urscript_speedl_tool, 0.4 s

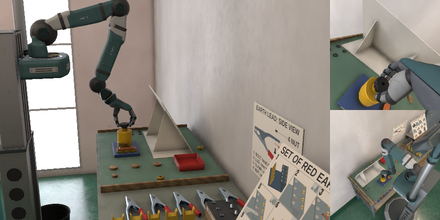R -204 544 1841, 0 100 8, 99 -1 16, 40, tips 13 19 124, 25 73 126, 6 74 125. Base. Camera 685, 0 25 97, 100 1 0

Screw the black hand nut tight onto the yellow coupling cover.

speedl(in_tool([0.003, -0.001, 0.000, -0.09, -0.73, -1.09]), a=5)
rq_move(152)
set_thumb([0.008, 0.011, 0.001])
set_index([-0.002, -0.007, -0.001])
set_middle([0.000, -0.006, 0.002])
set_base([0.000, 0.000, 0.000])
